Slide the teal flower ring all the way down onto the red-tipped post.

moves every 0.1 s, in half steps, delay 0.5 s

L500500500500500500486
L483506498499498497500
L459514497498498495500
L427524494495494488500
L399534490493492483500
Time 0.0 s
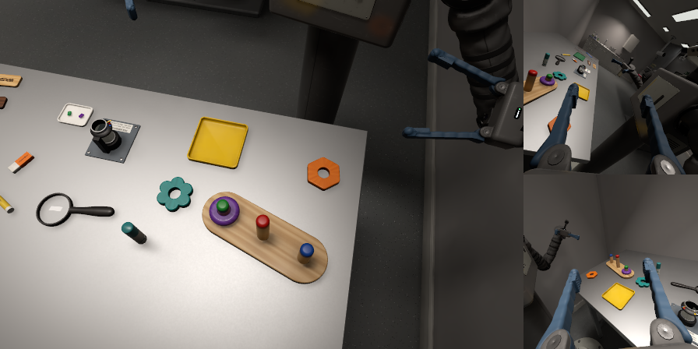C564 R448626415549507413413495450124e459647538 L566620349408507539532456584124e646677376

L379542489490488479500e466494453
L371546487490488477500e457492444
L367548487487486473500e452486437
L368548485486484470500e447478428
L368550485485482468500e439474423
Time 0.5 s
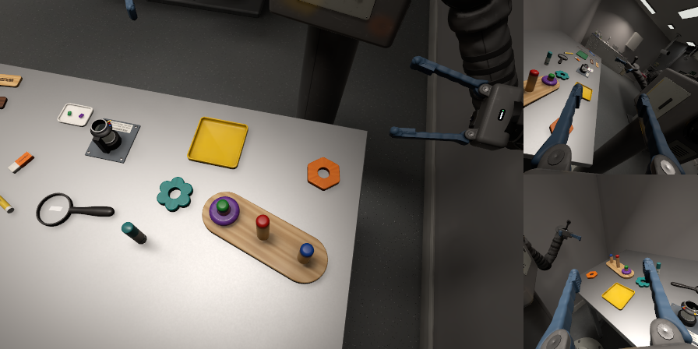C564 R448626415549507413413495450124e459647538 L556623348408513537528456585110e644677372

L370550486485482468500
L371552485485480468500
L371554485484480467500
L371556485484480467500e393456424
L371556483484482465500e382454432
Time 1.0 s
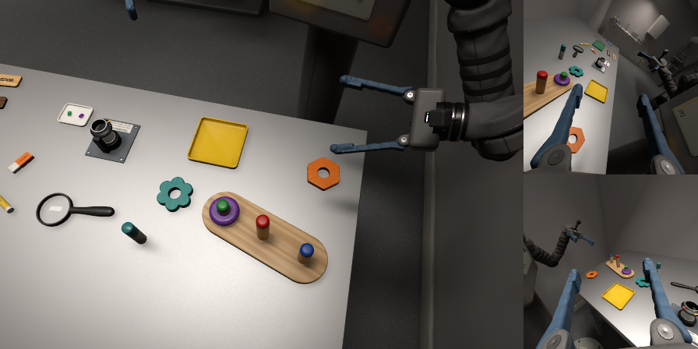C564 R448626415549507413413495450124e459647538 L528633346410534527512460591110e634673358

L373558484484482465500e374450439
L373560484484482465500e377434441
L375562485484482467500e386414441
L378564484484482467500e390398443
L379568482484482469500e389390454
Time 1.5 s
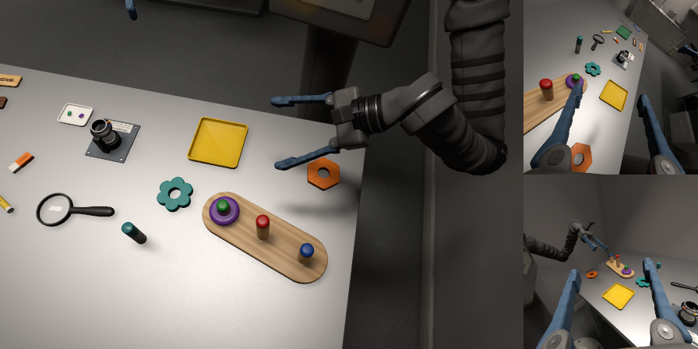C564 R448626415549507413413495450124e459647538 L500645343419557511491469595110e613665342

L381572481486484470500e382390468
L384576480485486472500e379396485
L388580480486486475500e377404499
L397582481489488478500e385416513
L412582479491490482500e398440523
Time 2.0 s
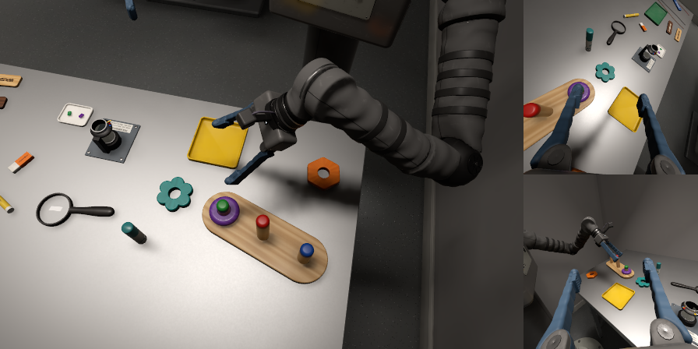C564 R448626415549507413413495450124e459647538 L476657340433575497476482595110e593652332

L431574482495492488500e421462527
L449566485e445488523
L467550490498498499500
L480532494
L490516497
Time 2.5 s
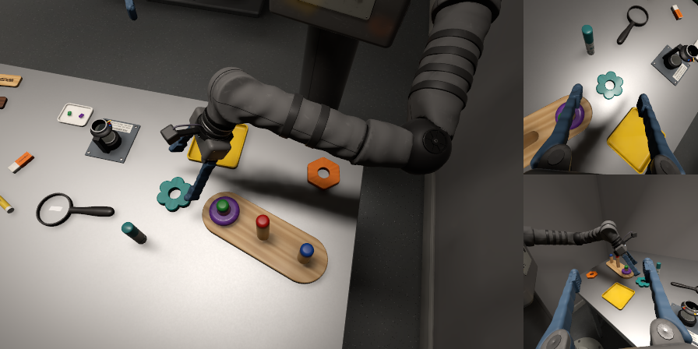C564 R448626415549507413413495450124e459647538 L452674336450585484465497593110e568631328

hold
hold
hold
L498504499
L493516496
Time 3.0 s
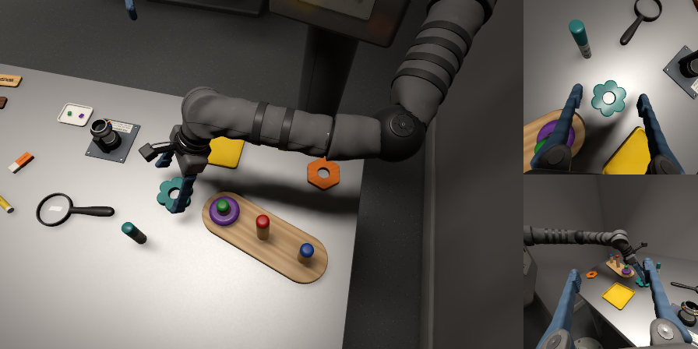C564 R448626415549507413413495450124e459647538 L443685334454587481462500593110e556627333

L488530494
L484538492
L484540492
L488534492
L491528495
hold
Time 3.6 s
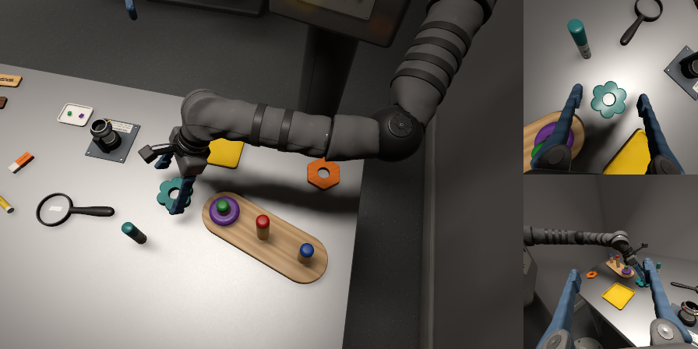C564 R448626415549507413413495450124e459647538 L443686333454587481462500593110e556628334

L498508499
hold
L500502500500500500460
L500500500500500500460
L500500500500500500460
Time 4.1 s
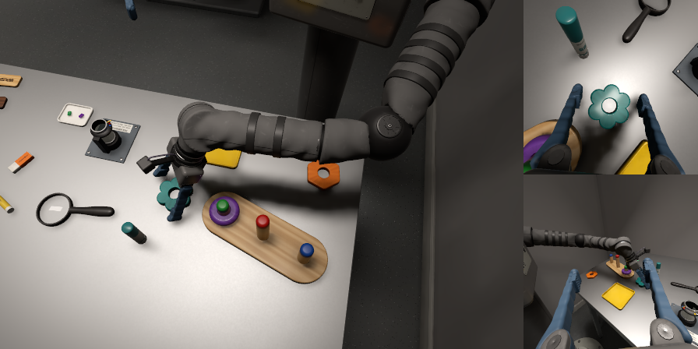C564 R448626415549507413413495450124e459647538 L440694332454587481462500593110e553633337

hold
hold
L500500500500500500469
hold
hold
hold
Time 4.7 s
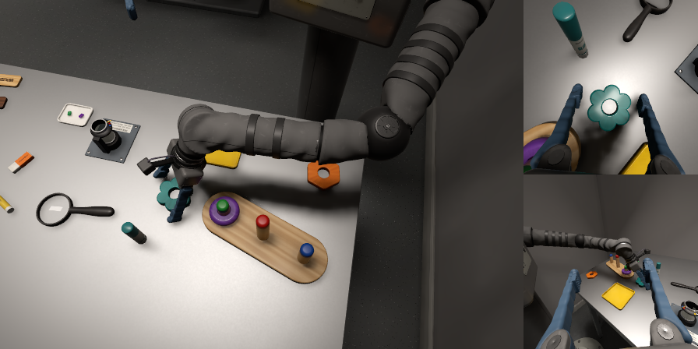C564 R448626415549507413413495450124e459647538 L440695332454587481462500593106e553633337

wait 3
L504478497
L509454496500502500500
L522424489500506500500
L535404484500510500500
L556396475500516500500
L570396469501520498500
L585404463501524498500
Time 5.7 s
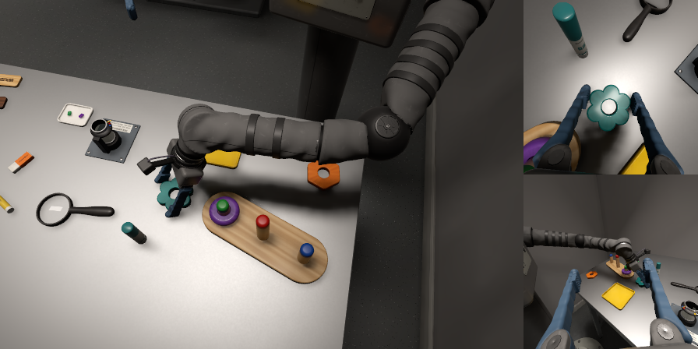C564 R447626415549507413413495450124e459647538 L440693332454587481462500593081e554631336

L595412457501524498500
L604424452501526498500
L611434452503526499500
L614448449503524499500
L617460448500522500500
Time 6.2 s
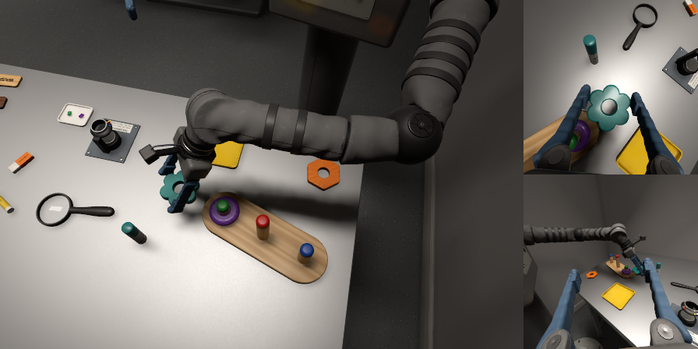C564 R448626415549507413413495450124e459647538 L450673327452586485471501596081e566619327

L613478448500520500500
L604492452501516498500
L586506461501512498500
L568514470501506498500
L544514480
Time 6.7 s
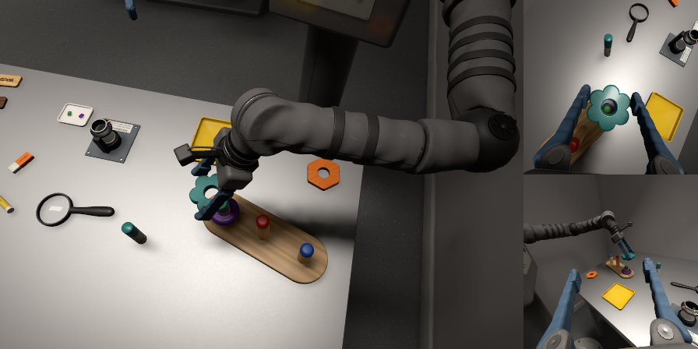C564 R448626415549507413413495450124e459647538 L472658317450586494489500599081e590613320

L524510488
hold
hold
hold
hold
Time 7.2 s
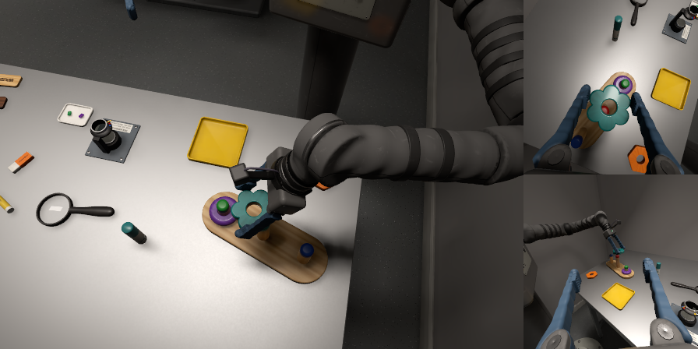C564 R448626415549507413413495450124e459647538 L491658308450586499498500600081e607613320

L500512500
L497522501
L497532501
L500534500
L500538500
L500544500
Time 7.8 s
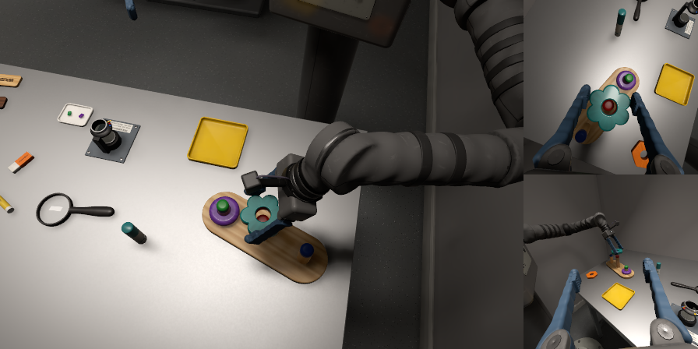C564 R448626415549507413413495450124e459647538 L493659307450587499498500600081e608613320

L500560500e502540505
L500574500
L500582500
L500584500
L500576500
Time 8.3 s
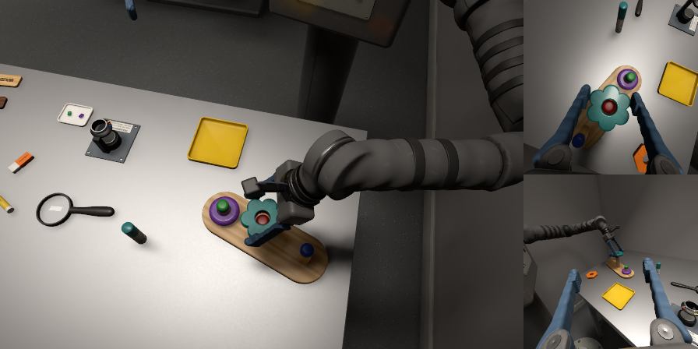C564 R448626415549507413413495450124e459647538 L493666307450587499498500600081e608618320

L500566500
L500550500
L502534501
L503520499
hold
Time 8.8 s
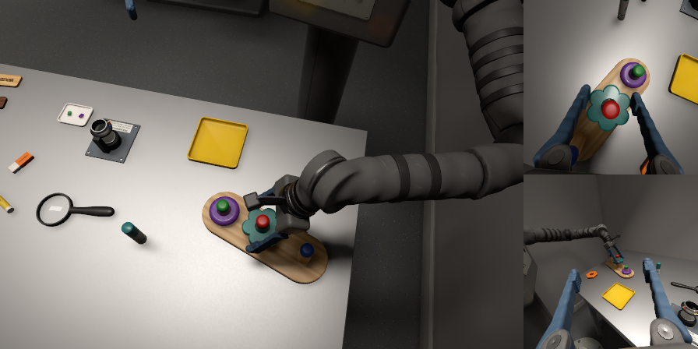C564 R448626415549507413413495450124e459647538 L493682307450587499498500600081e608627322

hold
L500502500500500500521
hold
hold
hold
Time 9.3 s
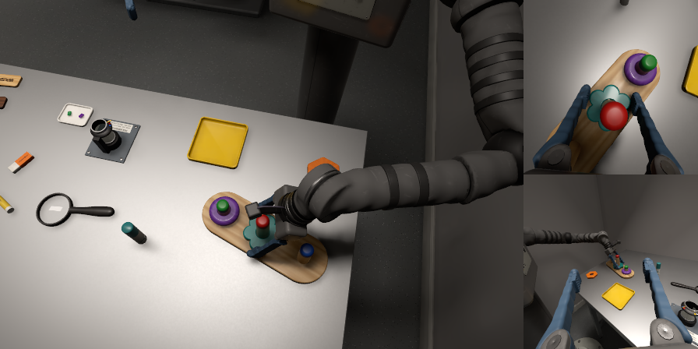C564 R448626415549507413413495450124e459647538 L493690307450587499498500600081e608631323

hold
L500500500
L500496500
L507480499
L516458499
L530430500
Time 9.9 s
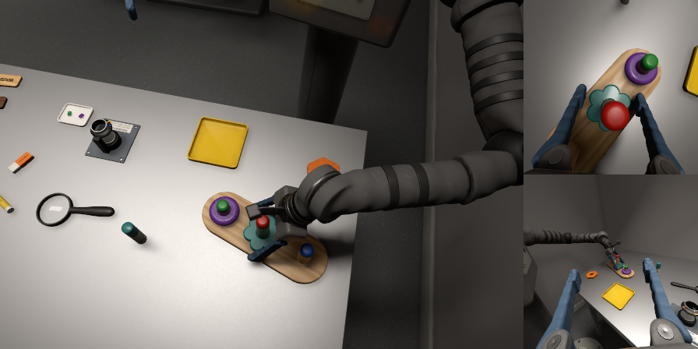C564 R448626415549507413413495450124e459647538 L493690307450587499498500600102e608631323

L540408501
L554396501
L562394503
L566402503
L564414502
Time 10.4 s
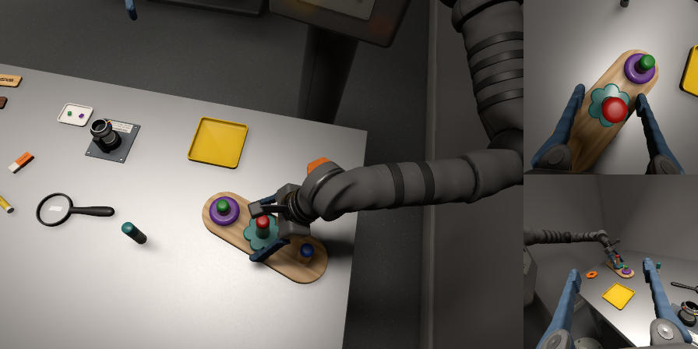C564 R448626415549507413413495450124e459647538 L495686307450587499498500600102e609630323

L558430501
L548448503
L531468500
hold
hold
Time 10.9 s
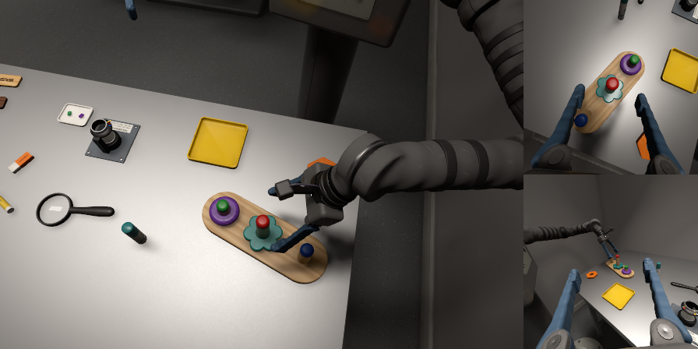C564 R448626415549507413413495450124e459647538 L508663307450586498498501600102e623617323

L500498500
hold
hold
hold
hold
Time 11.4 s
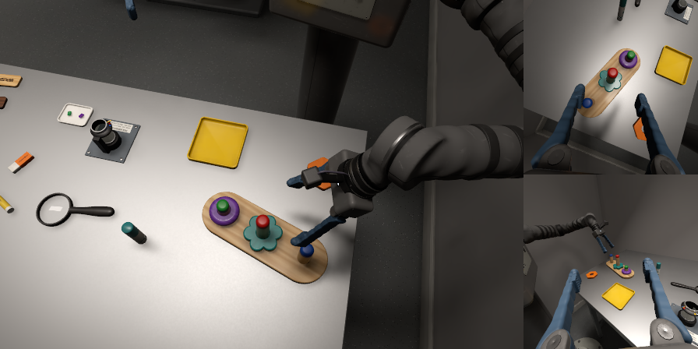C564 R447626415549507413413495450124e459647538 L514657308450586499498500600102e628613324

hold
hold
hold
hold
hold
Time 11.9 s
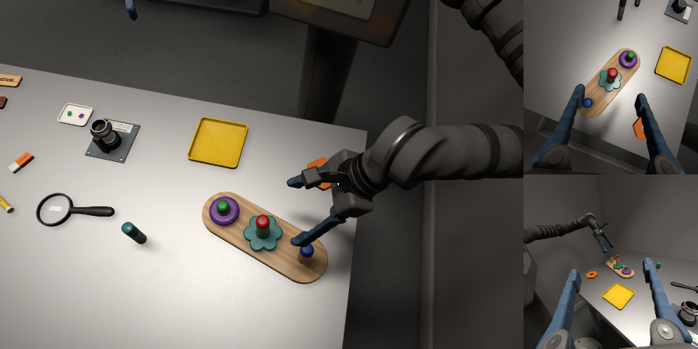C564 R448626415549507413413495450124e459647538 L514656308450587499498500600102e628613324

hold
hold
hold
hold
hold
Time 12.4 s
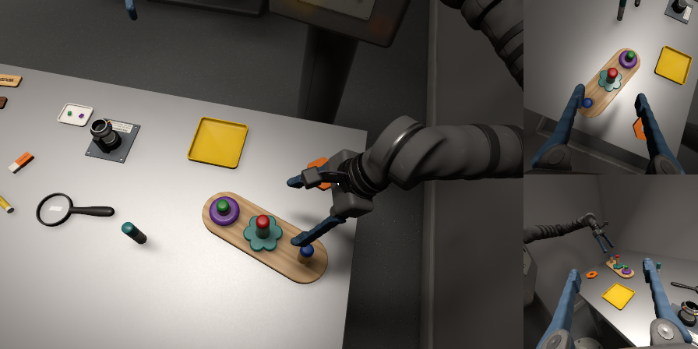C564 R448626415549507413413495450124e459647538 L514656308450587499498500600102e628613324

done
